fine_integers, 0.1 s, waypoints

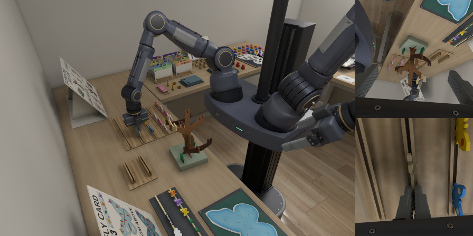R 492 -296 24, 0 0 -100, -100 10 0, 3. L 283 328 314, 18 -66 -73, 97 26 0, 110. Base. Camera 816 547 731, -45 -68 -58, -82 57 -4
49247,-29615,2364,21080,-23249,46,336,28253,32758,31357,15069,19699,-5978,11000,0,0,0

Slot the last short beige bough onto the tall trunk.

49175,-29509,3622,21084,-23246,43,11,28251,32812,31344,15042,19716,-5903,11000,47,-27,1
